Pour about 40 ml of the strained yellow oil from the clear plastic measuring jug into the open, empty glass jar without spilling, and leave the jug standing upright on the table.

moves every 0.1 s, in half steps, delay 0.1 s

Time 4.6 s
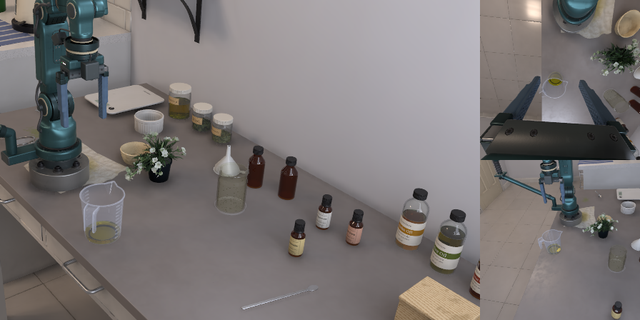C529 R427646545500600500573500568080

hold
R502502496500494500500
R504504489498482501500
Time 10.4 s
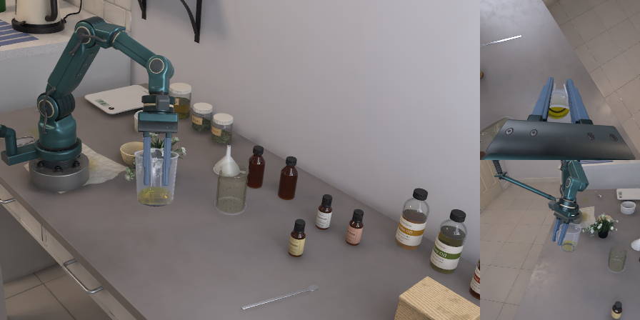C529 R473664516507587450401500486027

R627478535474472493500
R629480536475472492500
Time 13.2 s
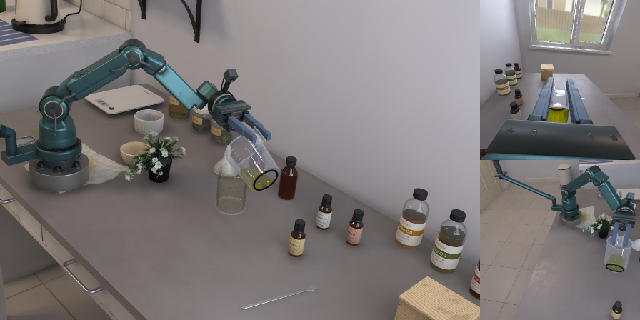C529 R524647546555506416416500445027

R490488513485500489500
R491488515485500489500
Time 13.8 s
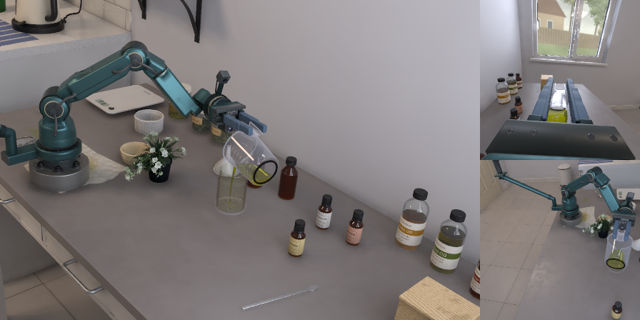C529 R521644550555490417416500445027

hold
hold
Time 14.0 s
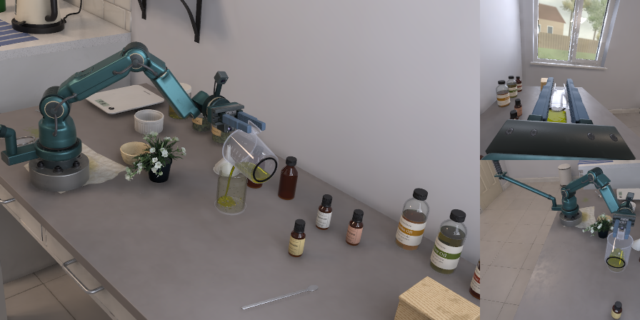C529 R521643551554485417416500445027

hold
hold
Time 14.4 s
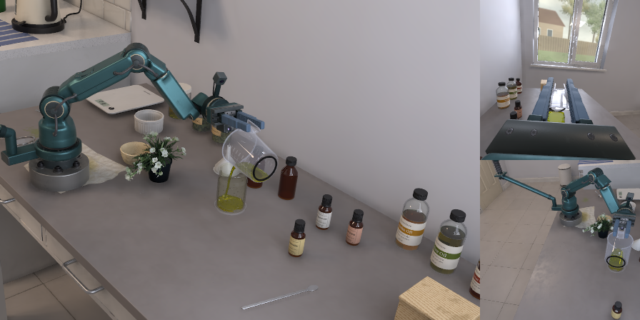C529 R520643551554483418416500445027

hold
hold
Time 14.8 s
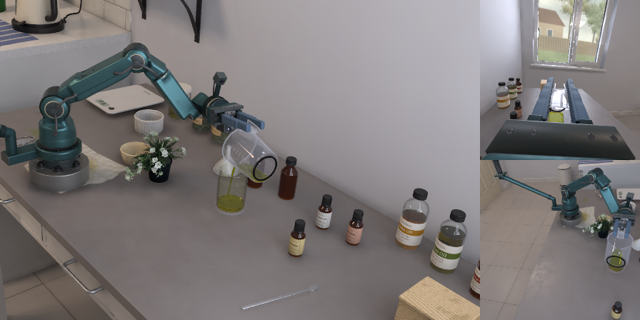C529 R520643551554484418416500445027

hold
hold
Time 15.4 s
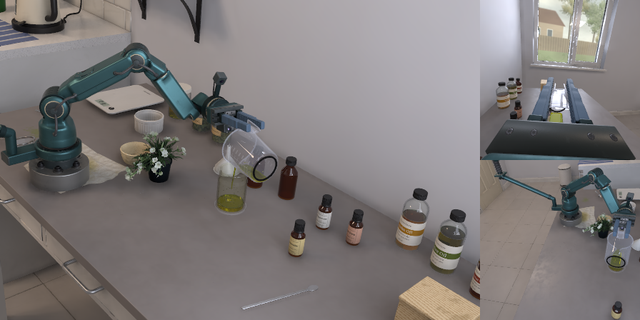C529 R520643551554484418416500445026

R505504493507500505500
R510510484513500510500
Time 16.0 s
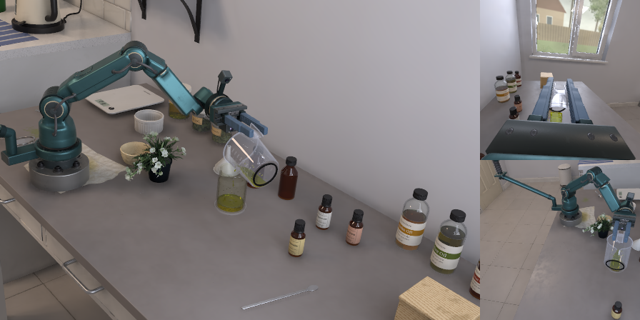C529 R523645547554497416416500446026

R520526468533500522500
R520526471533500522500
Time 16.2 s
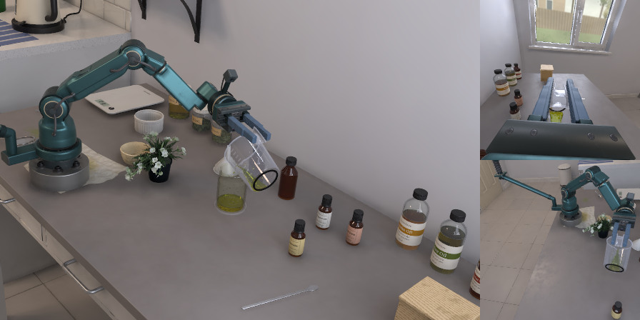C529 R524648544554509416416500446026

R520526473532500520500
R516526476532500520500
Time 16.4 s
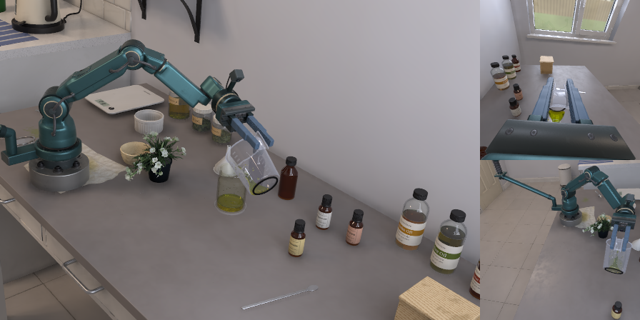C529 R526650542553521418416500446026

R515528477532500520500
R513526479532498520500
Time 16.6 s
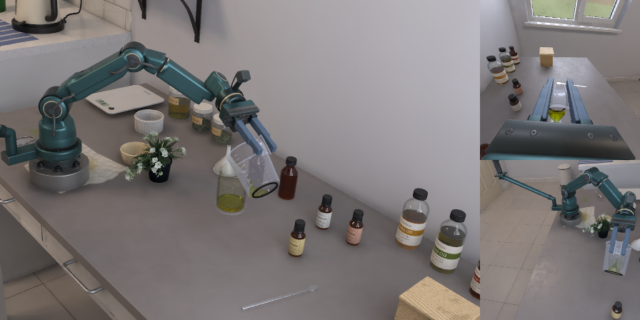C529 R528652539551533420416500446026

R512524483528498518500
R510520490523498515500
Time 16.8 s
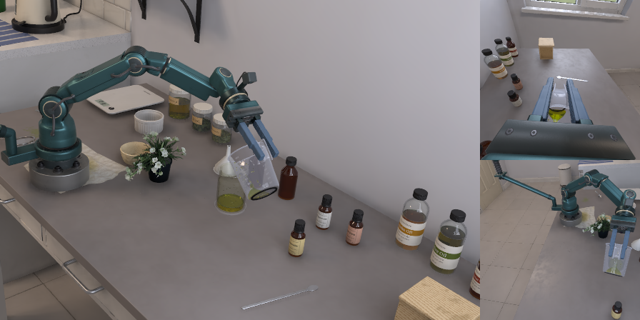C529 R529655537548543424416500446026

R506516495516500510500
R503510497509500505500
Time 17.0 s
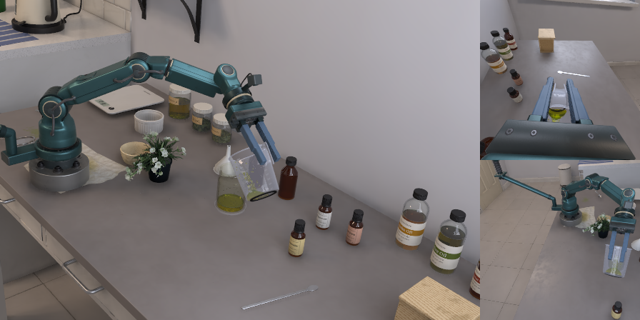C529 R530656536547551428416500446026

R502504499
R502502499501500502500
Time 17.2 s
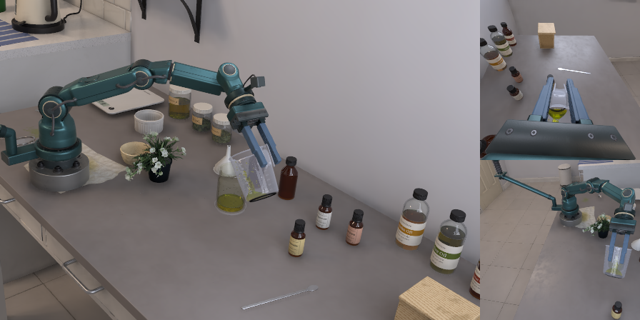C529 R530658536545555430416500446026

hold
R500500500
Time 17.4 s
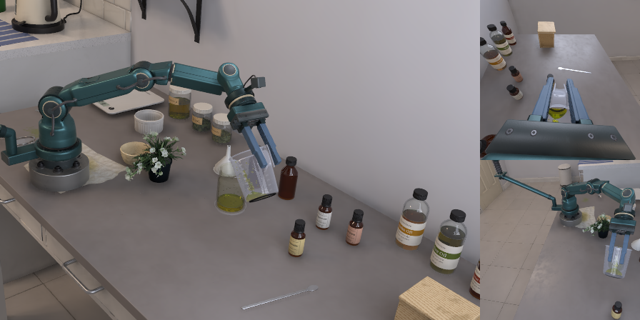C529 R530658536545556430416500446026

hold
hold
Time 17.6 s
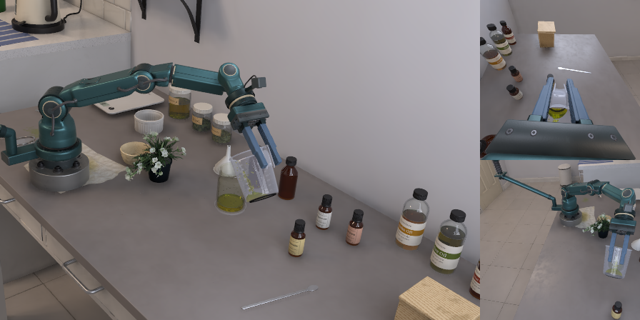C529 R530658536545556430416500446026

hold
R486496493504502502500
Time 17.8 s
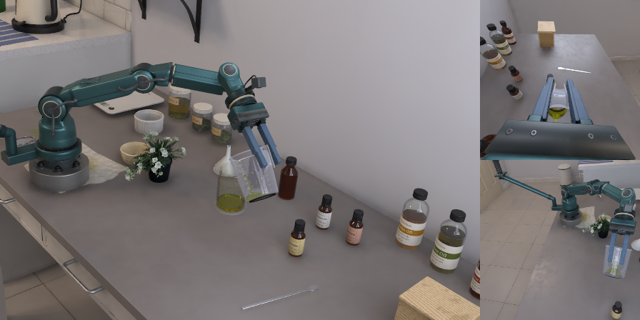C529 R530658536545556430416500446026

R470494486508506504500
R444494473514512507500
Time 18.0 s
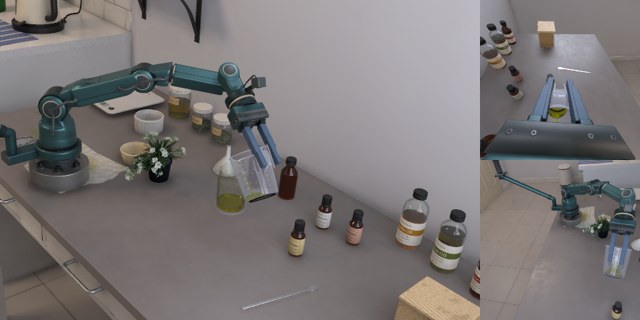C529 R530658535545556430416500446026

R424498467519518510500
R402504459523524512500
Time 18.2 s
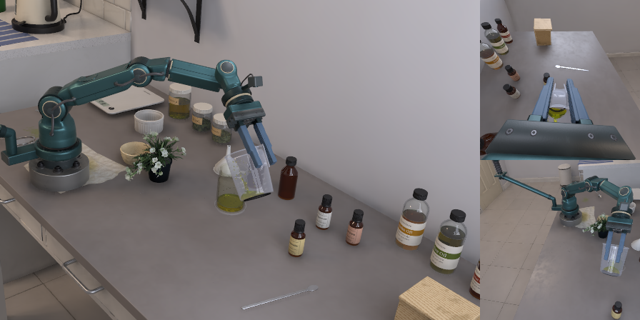C529 R526657534542559431415500448026

R387510458524526514500
R376514457526526512500
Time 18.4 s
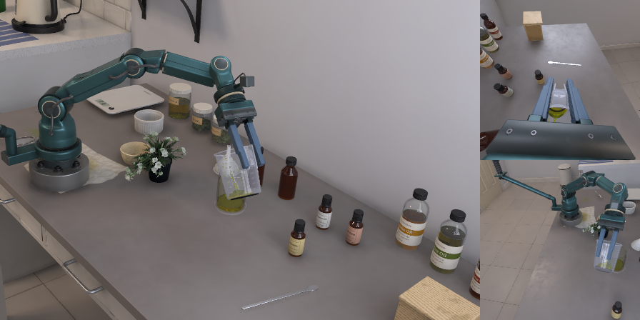C529 R518657530536565433411501454026

R373516460526526512500
R373518462526526510500
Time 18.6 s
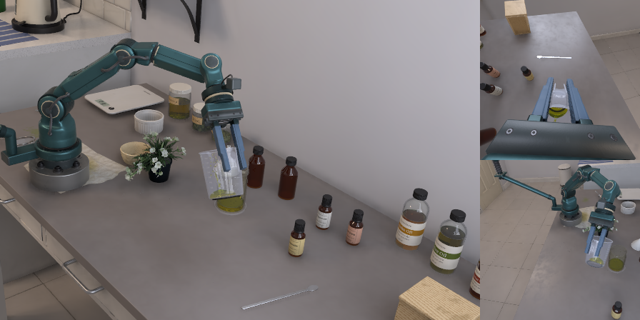C529 R508658526528571436408501461026

R374522464526526510500
R374524467525528508500
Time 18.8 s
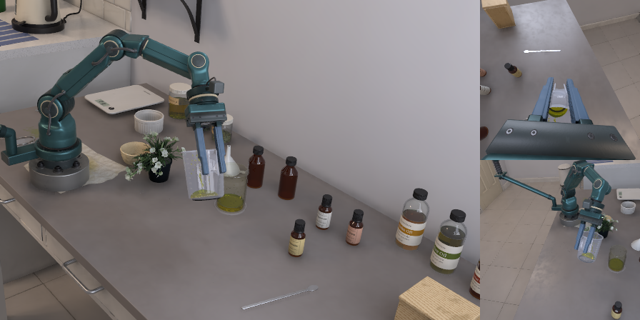C529 R497660523521577440405501468026

R374524467525528508500
R375524468524528506500
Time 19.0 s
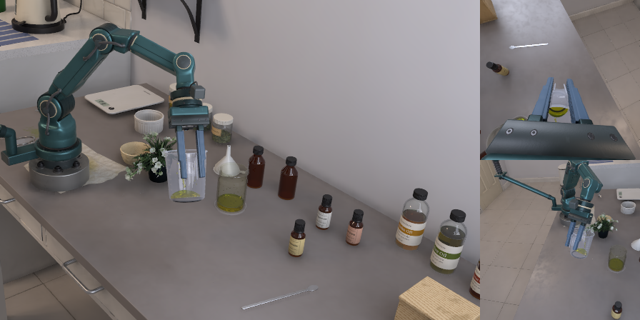C529 R486662520515582444403501475026

R375524468524526504500
R376526470522526505500
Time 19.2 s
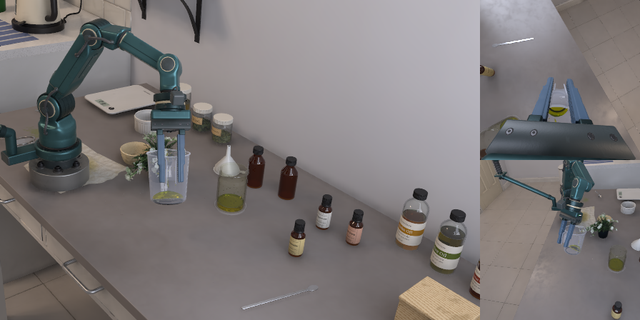C529 R475664517509586450401501483026

R378530469521528503500
R385540471521530503500
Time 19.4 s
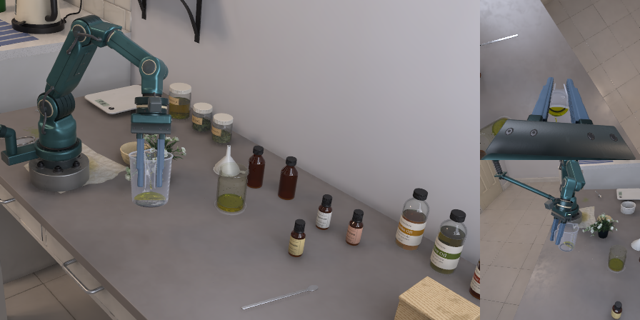C529 R462667513504590457400501493026

R390554471521530501500
R406572474521528501500
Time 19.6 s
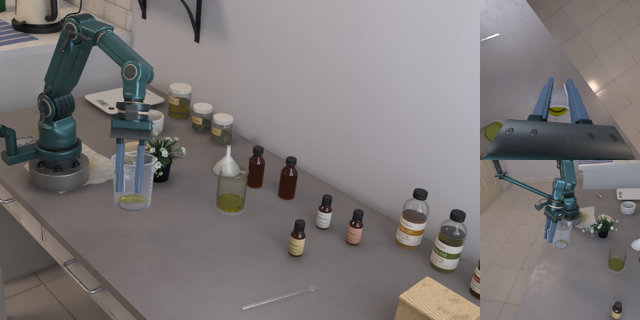C529 R454669511501592461400501500026

R422584478518526500500
R445584483514522499500
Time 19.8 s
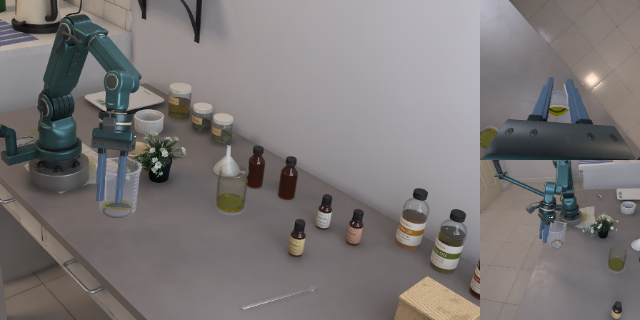C529 R445675509498594467400500509026

R461574491512518498500
R476556494509512498500
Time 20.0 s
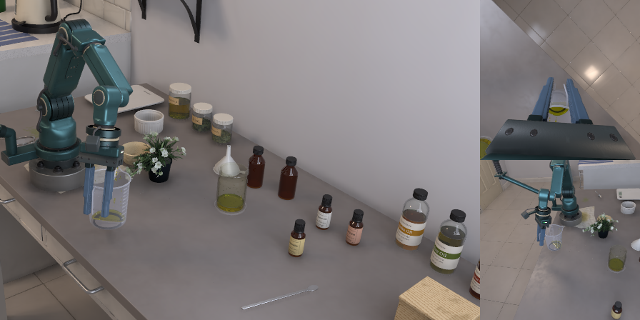C529 R440683507495596472401500516026

R485538497507508499500
R493520498
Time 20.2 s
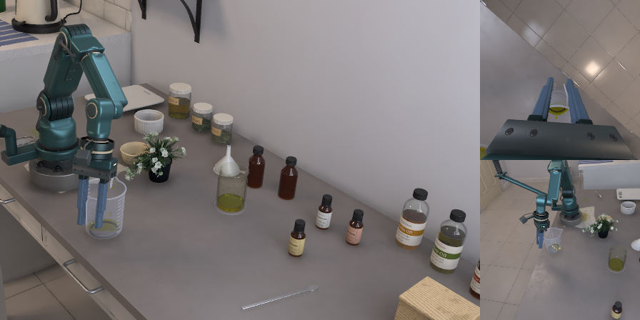C529 R437688507495597475402500520026

R497508500
hold
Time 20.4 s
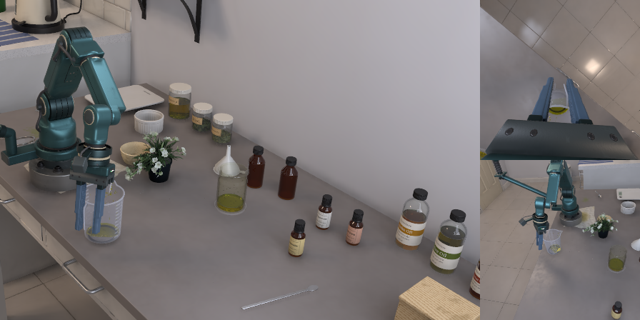C529 R436691507495597477402500522026

hold
R500500500500500500540
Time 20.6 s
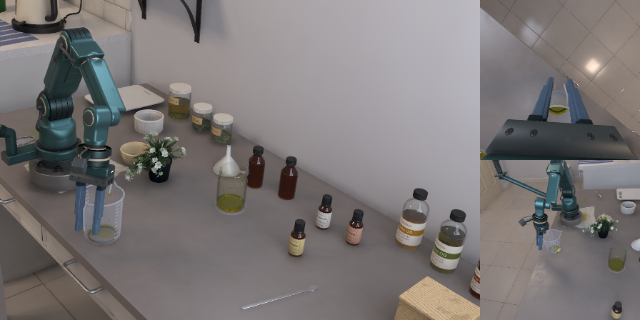C529 R436691506495597477402500522026

R500500500500500500540
R500500500500500500540
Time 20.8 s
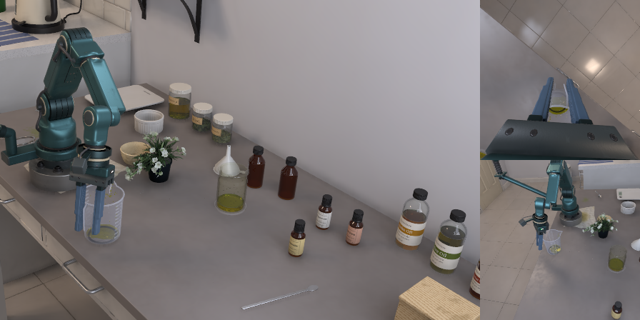C529 R436691506495597477402500522050

R500500500500500500515
hold
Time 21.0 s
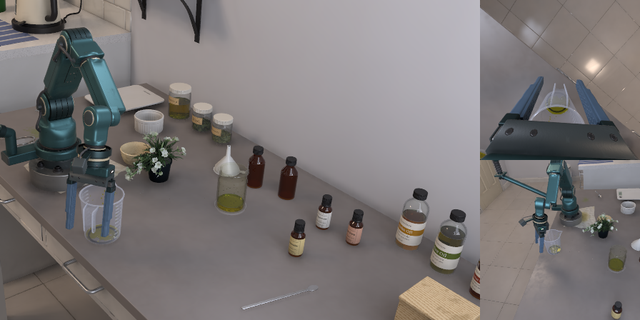C529 R436691506495597477402500522074

hold
R500498500
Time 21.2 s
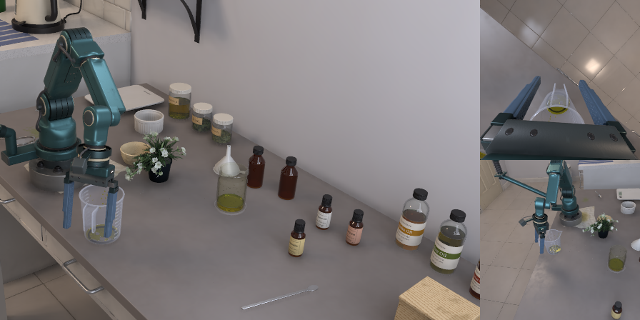C529 R436691506495597477402500522080

R501482502
R501464504
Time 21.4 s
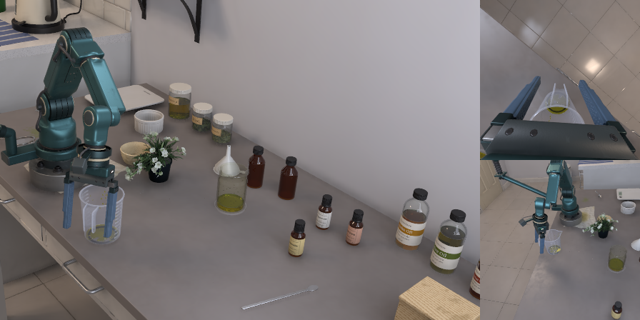C529 R436691506495597477402500522080

R501440504
R502422506
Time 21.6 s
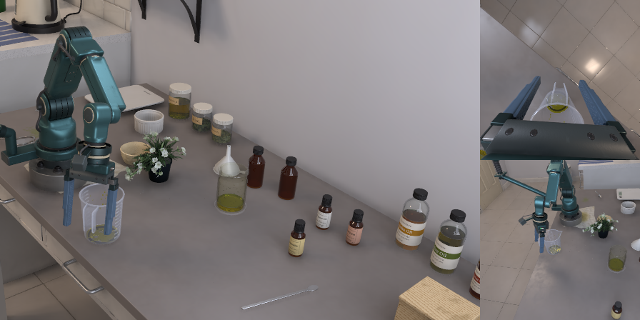C529 R436688507495597477402500522080

R502410506
R502408509
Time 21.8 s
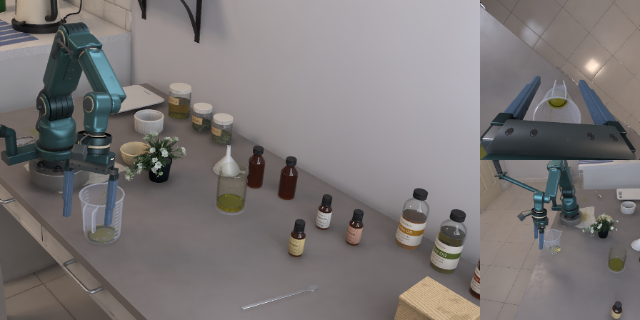C529 R436682507495597477402500522080

R501418507
R499434506500500500500
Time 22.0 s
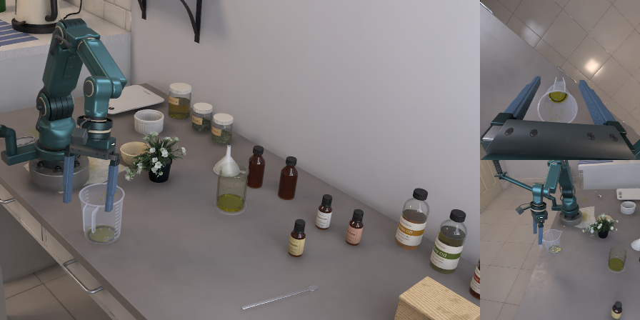C529 R437674508495597477402500522080

R500458503
hold
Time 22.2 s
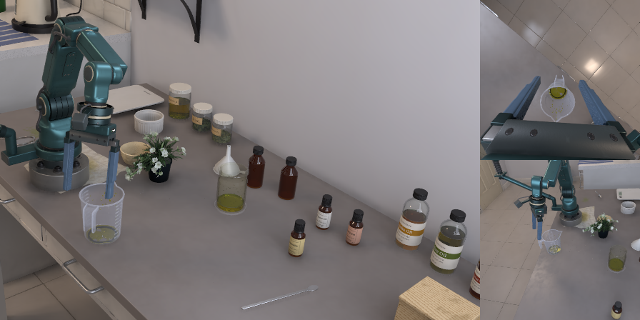C529 R437666508495597477402500522080

hold
hold
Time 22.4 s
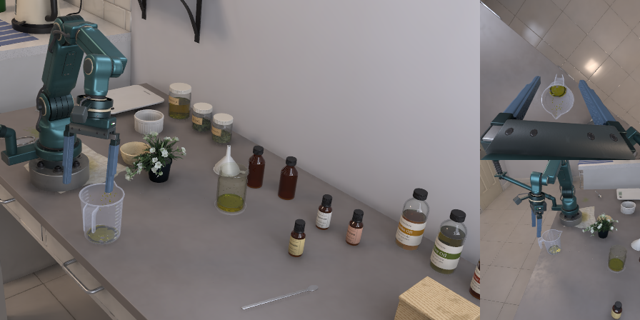C529 R437665509495597477402500522080

R500500500
hold
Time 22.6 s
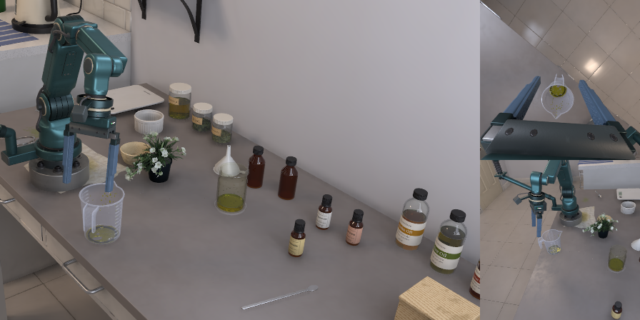C529 R437665509495597477402500522080

hold
hold
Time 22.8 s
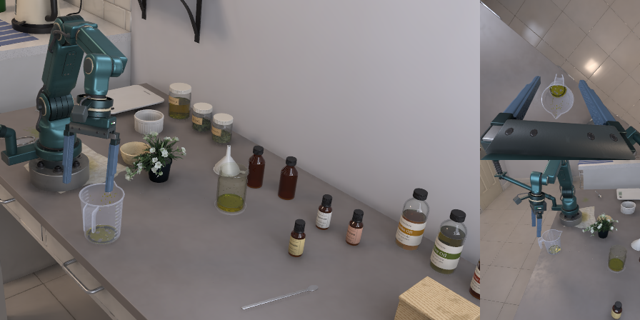C529 R437665509495597477402500522080

hold
hold
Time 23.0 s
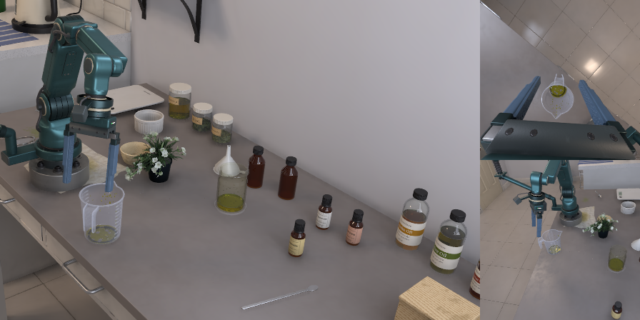C529 R437665509495597477402500522080

hold
hold
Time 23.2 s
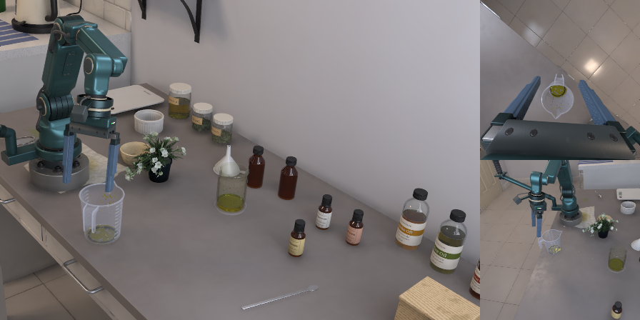C529 R437665509495597477402500522080

hold
hold
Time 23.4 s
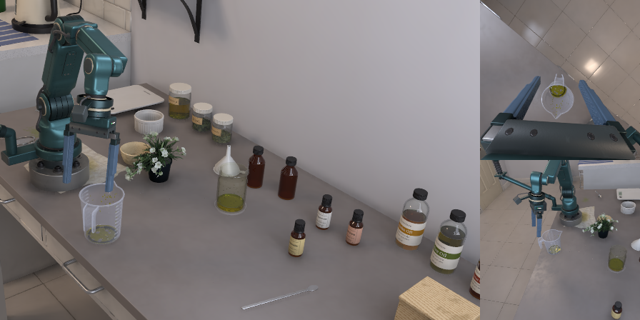C529 R437665509495597477402500522080

hold
hold
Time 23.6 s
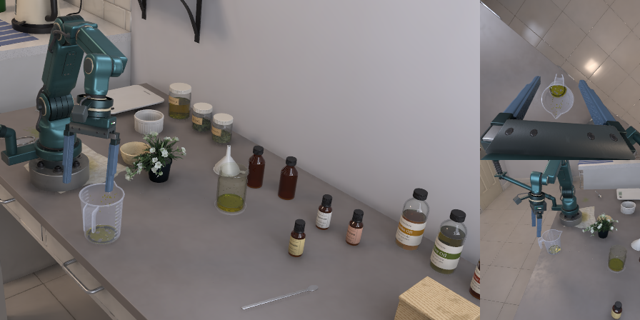C529 R437665509495597477402500522080

hold
hold
